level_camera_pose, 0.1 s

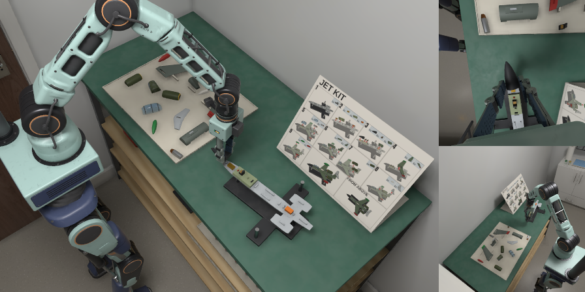R 23 1087 794, -1 100 0, 58 0 82, 35. Base. Camera 1203, 0 80 60, 100 0 0
R506772449499600500558500582035 B500500500

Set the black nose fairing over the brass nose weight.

R511774443500600500567500574033
